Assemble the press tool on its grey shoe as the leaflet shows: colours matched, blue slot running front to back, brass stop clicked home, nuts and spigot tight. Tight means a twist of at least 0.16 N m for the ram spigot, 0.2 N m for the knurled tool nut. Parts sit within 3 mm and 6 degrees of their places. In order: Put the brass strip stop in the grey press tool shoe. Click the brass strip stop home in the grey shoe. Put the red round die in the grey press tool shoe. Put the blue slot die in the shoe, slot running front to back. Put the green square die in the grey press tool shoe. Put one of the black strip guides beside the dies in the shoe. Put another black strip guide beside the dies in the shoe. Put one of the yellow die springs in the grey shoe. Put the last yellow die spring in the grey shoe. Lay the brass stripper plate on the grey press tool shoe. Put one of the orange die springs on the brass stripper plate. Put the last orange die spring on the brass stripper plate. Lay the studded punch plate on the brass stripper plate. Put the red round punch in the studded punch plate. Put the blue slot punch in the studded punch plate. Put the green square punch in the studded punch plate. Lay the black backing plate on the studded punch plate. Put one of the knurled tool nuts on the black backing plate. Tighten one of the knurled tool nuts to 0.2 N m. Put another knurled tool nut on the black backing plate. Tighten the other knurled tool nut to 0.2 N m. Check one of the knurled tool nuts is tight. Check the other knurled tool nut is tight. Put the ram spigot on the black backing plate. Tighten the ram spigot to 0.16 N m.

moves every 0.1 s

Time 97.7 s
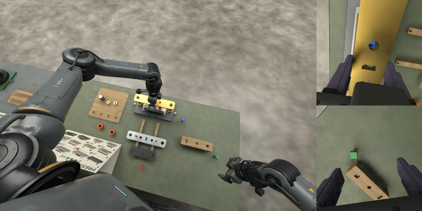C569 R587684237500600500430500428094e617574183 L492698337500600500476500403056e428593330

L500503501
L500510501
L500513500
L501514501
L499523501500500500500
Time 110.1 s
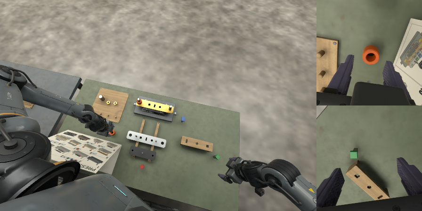C569 R587684237500600500430500428094e617574183 L416719291500600500476500403054e372587307

L497500497
hold
hold
L500511502
L500521503
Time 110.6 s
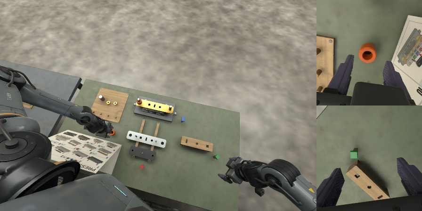C569 R587685237500600500430500428094e617574183 L415721290500600500476500403054e372588307

L501523501
L501521501
L500518501
L500515501
L500509500
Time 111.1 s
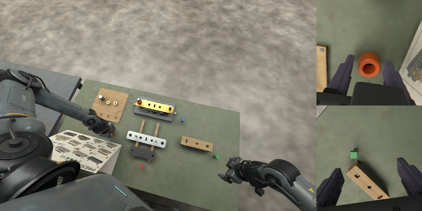C569 R587684237500600500430500428094e617574183 L416732291500600500476500403054e378597309

hold
hold
L500500500500500500460
L500500500500500500460
L500500500500500500460
hold
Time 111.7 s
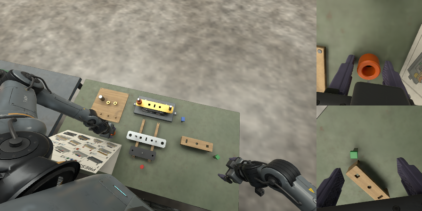C569 R587684237500600500430500428094e617574183 L416733291500600500476500403045e378597309

L500500500500500500460
L500500500500500500490
L500500500500500500490
L500500500500500500490
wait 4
L508493507
L519487514
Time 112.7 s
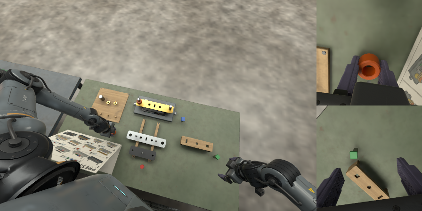C569 R587684237500600500430500428094e617574183 L417731292500600500476500403036e378597309

L532489522e514499512
L541495526e524506516
L547498527
L549498525
L549497523
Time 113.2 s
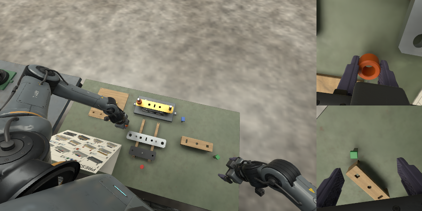C569 R587684237500600500430500428094e617574183 L442728306500600500476500403036e390600316

L550494521
L549490518e535506513
L550486517e536502513
L550483516
L549482514
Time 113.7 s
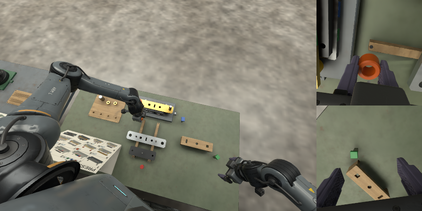C569 R587684237500600500430500428094e617574183 L469721316500600500476500403036e410603323

L548479512
L547476512
L545473513
L544472512
L543470512e535488506
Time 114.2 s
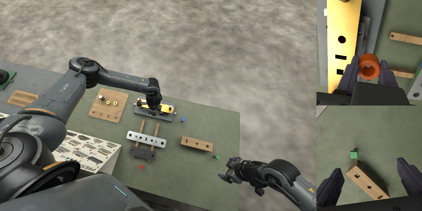C569 R587684237500600500430500428094e617574183 L494707322500600500476500403036e428601326

L543469512e536486505
L545474514e539489501
L546482514e542493497
L540491512e538496494
L530497510e530499493
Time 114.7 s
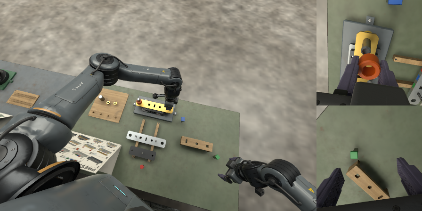C569 R587684237500600500430500428094e617574183 L517696329500600499476499403036e449596326

L515500505e516499496
L504501502
hold
hold
L500506500
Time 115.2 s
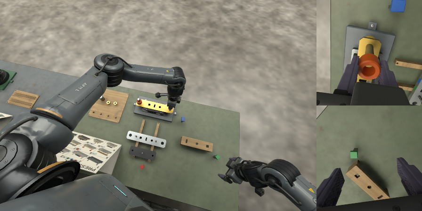C569 R587684237500600500430500428094e617574183 L520697330500600500476500403036e454596325

L500513500
L500515499
L500514499
L500521500
L500530500
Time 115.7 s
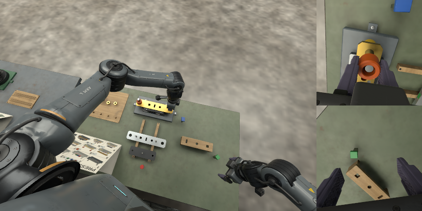C569 R587684237500600500430500428094e617574183 L520707330500600499476499403036e456600322

L500529500
L500521500
L500511501
hold
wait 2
L499500500500500500510
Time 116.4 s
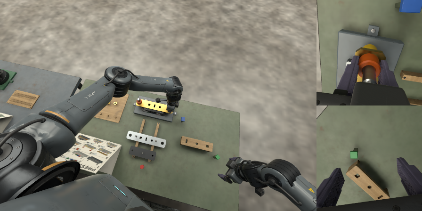C569 R587684237500600500430500428094e617574183 L520715330500600500476500403036e459605319

L499500500500500500507
hold
hold
hold
hold
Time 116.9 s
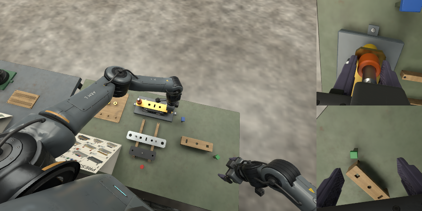C569 R587684237500600500430500428094e617574183 L520715330500600500476500403043e458605319

L501493500
L501480500
L490477498
L472486495
L459499489500500500529e459496512
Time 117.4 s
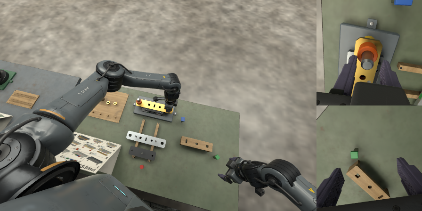C569 R587684237500600501430500428094e617574183 L514707329500600500476500403043e450602323

L455508482e458500508
L459512474
L465513466
L471513460
L477512456
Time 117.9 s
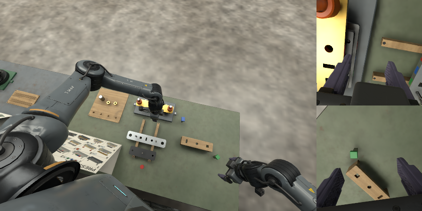C569 R587685237500600500430500428094e617574183 L493713314500600500476500403069e431605325

L481511454500499500500e489511494
L483508453e493510494
L482505452e493511493
L481503452e492512492
L481502459e493511493
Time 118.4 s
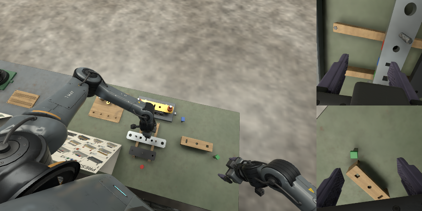C569 R587685237500600500430500428094e617574183 L484717290501600500477500403072e425611321

L484501469
L489500481
L495500492
hold
hold
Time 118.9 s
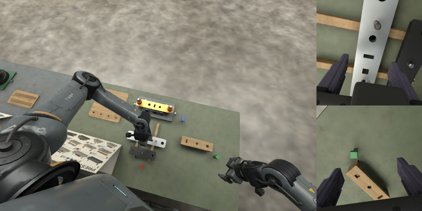C569 R587684237500600500430500428094e617574183 L478717279501600500477500403072e423613319

hold
L499508501
L499517501
L499520500499501501500
L499519500
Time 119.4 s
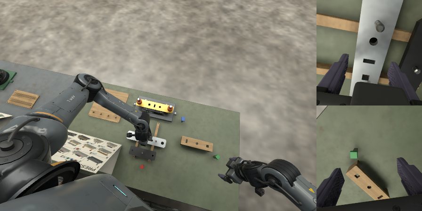C569 R587684237500600500430500428094e617574183 L478724279500600499476499403072e424615318

L500516500
L500513500
L500507501
hold
hold
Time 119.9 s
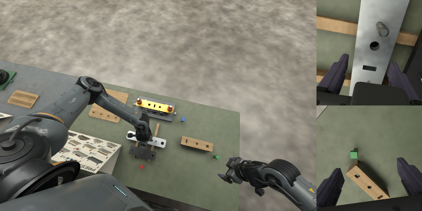C569 R587684237500600500430500428094e617574183 L477728279500600499476499403072e424618316

L500500500500500499460
L500500500501500499460
L500500500501500500460
hold
hold
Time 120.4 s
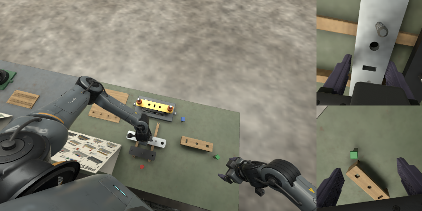C569 R587684237500600500430500428094e617574183 L478728279500600500476500403056e424618316

L500500500499500500460
L500500500500500500490
L500500500500500500490
L500500500499500500490
L500500500500500500500
hold
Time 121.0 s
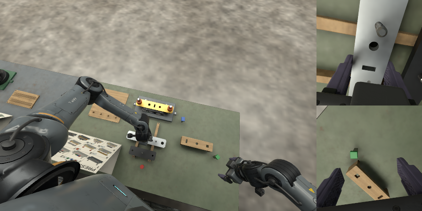C569 R587684237500600500430500428094e617574183 L478728279500600500476500403056e424618316

hold
hold
hold
L502494511e501492506
L506487524
L510480540
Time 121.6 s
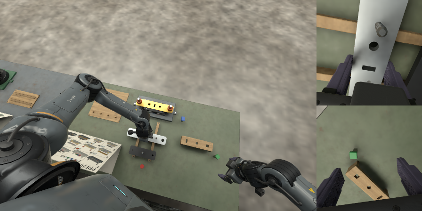C569 R587684237500600500430500428094e617574183 L479726285500600500476500403056e424615318

L513471546
L513466546
L512464543
L510463539e500475513
L510460538e500474512
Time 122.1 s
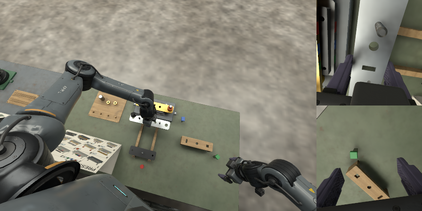C569 R587684237500600500430500428094e617574183 L484709308500600500476500403056e423604325

L511461539e500476510
L511466542e502479509
L511476546e506484507
L511484548e510488505
L510490541e511491504
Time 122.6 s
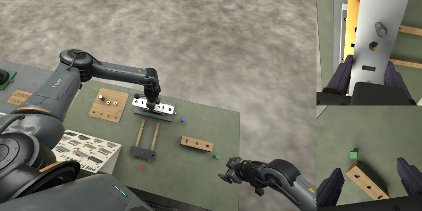C569 R587685237500600500430500428094e617574183 L490698331500600499475499403056e425594329

L508494530e510494503
L504496516
hold
L500495501
hold
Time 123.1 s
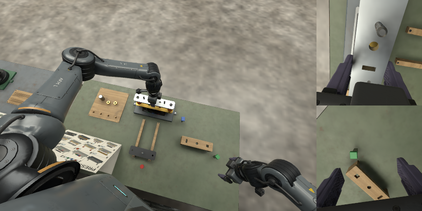C569 R587684237500600500430500428094e617574183 L492698337500600500476500403056e428593330

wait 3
L500495502
hold
hold
L501495502
hold
L501498502
L501504501
L501509501
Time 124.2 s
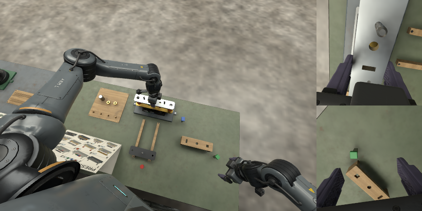C569 R587684237500600500430500428094e617574183 L492700337500600500476500403056e428594329

L501510501
L500510501
L500513502
L500510502
L500502502
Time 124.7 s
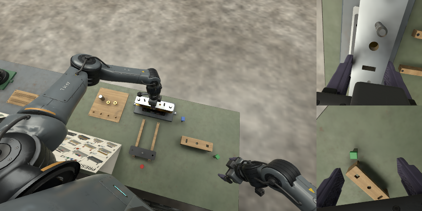C569 R587684237500600500430500428094e617574183 L492709337500600500476500403056e431599328

L500496502
hold
hold
L500500502500500500510
L500500502500500500505
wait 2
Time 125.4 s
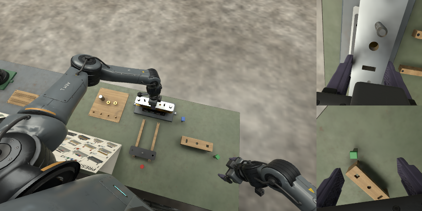C569 R587685237500600500430500428094e617574183 L492709337500600500476500403057e431599327

hold
hold
L499501499
hold
L499493498
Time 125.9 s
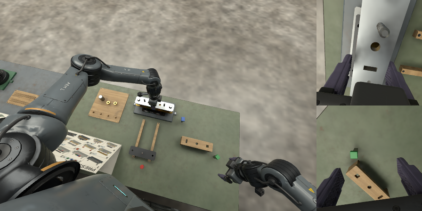C569 R587684237500600500430500428094e617574183 L492709337500600500476500403061e431599327

L499479496
L497477484
L493488464e487496501
L491500449500500500479e489503498
L490506446e492508496
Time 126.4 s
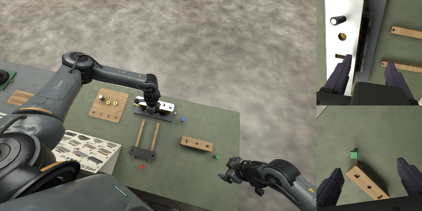C569 R587685237500600500430500428094e617574183 L489702321500600501476501403061e425597328

L490510447
L491513448
L491514447499500500500
L491512447
L491509447e507517492
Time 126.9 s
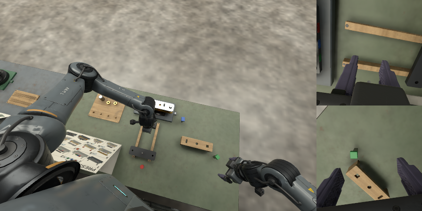C569 R587685237500600500430500428094e617574183 L484709292500600500476500403040e424606324

L491506447e510517491
L491504446e511519489
L490502446e513520487
L491500447e516522485
L491500447e518524483
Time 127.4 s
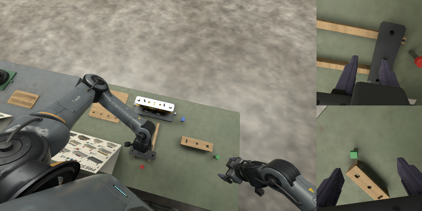C569 R587685237500600500430500428094e617574183 L479710265500600500476500403040e431616318

L491500446e521525479
L490500446e523526475
L492500452e527521476
L494500462e532510483
L496500477e528502490
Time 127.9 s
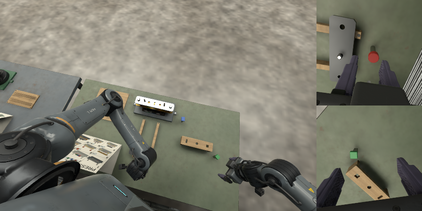C569 R587685237500600500430500428094e617574183 L474710237501600500476500403040e444627306

hold
L499500499
hold
hold
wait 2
L499500499
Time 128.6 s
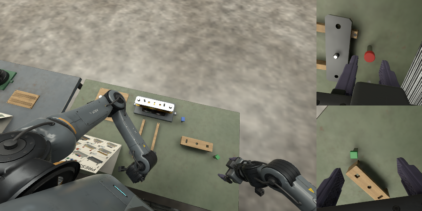C569 R587685237500600500430500428094e617574183 L474710236500600500476500403040e448627305

hold
hold
hold
L498513500
L496526501
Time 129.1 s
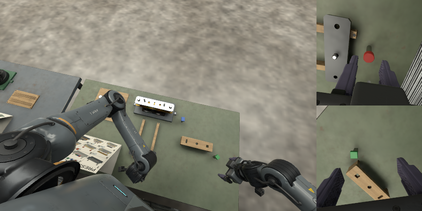C569 R587685237500600500430500428094e617574183 L474711236501600500476500403040e447628305

L496527501
L498521501e499500500
L500512500500500500500e502500500
hold
hold
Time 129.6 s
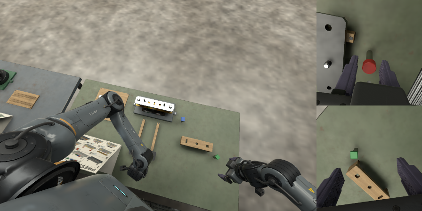C569 R587684237500600500430500428094e617574183 L473722236500600500476500403040e445629305

L500499500500500500460
L500500500
hold
hold
hold
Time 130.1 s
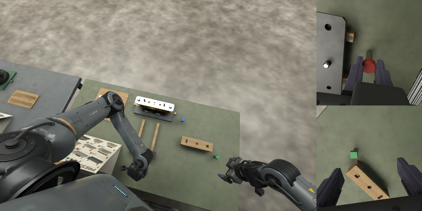C569 R587684237500600500430500428094e617574183 L473722236500600500476500403023e445629305

hold
hold
hold
L500485501
L501471505
L507470520e500486515
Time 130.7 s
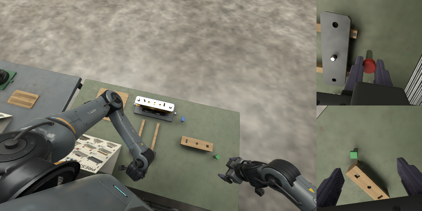C569 R587684237500600500430500428094e617574183 L473714238500600500476500403023e444628306

L512476536e497477524
L514484546e490473527
L513491548e485473525
L514496548e483475522
L515499549e484477518
